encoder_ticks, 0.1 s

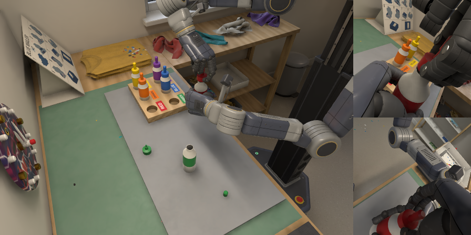R joints 42 85 -73 84 118 -89 -64, 450 -114 277, 1 4 -100, -32 95 3, 24, tips 15 28 124, 23 67 125, 6 66 125, -10 43 56, -22 42 50. L joints -5 31 -18 77 72 -77 8, 437 -130 186, -59 -67 -44, -75 66 2, 18, tips 14 -28 123, 23 -58 125, 6 -64 125, -11 -44 56, -22 -42 51. Torso joints 630. Base. Camera 804 423 731, -31 -63 -71, -89 45 -1
2529,3014,1212,3007,3393,1040,1317,24,15,28,124,23,67,125,6,66,125,-10,43,56,-22,42,50,1990,2399,1845,2925,2869,1177,2140,18,14,-28,123,23,-58,125,6,-64,125,-11,-44,56,-22,-42,51,630,0,0,2048

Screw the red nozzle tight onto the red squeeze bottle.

2476,3026,1209,2937,3426,953,1186,9,17,58,112,21,51,119,6,51,119,-10,43,56,-22,42,50,1984,2453,1842,2850,2918,1115,2078,2,14,-38,120,22,-53,123,6,-60,123,-11,-44,55,-22,-42,51,629,0,0,2048
